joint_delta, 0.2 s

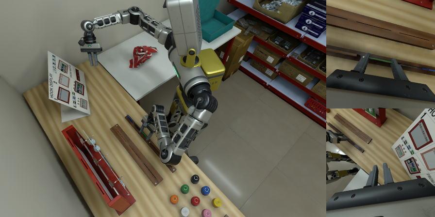R joints 107 58 -100 78 -58 78 -56, 523 -291 325, 14 48 -87, 96 -28 0, 15. L joints 50 30 -99 122 -164 102 118, 335 114 44, 50 22 -84, 40 -92 0, 59. Torso joints 475. Base. Camera 381 631 1147, -16 -51 -84, -96 29 1

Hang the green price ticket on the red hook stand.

R500500500499500501500500 L525500496518524512509495 B500500500
